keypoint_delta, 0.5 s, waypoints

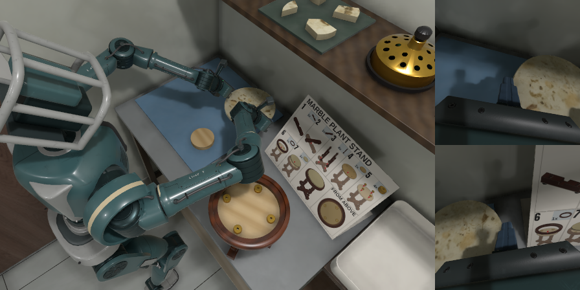R 197 945 745, 59 71 38, 59 -5 -81, 0. L 55 947 923, 52 70 48, 65 4 -76, 0. Base. Camera 1073, -1 83 56, 100 1 0

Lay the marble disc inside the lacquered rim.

R484410424489499515495501509 L495411405509497489511499491 B500500500
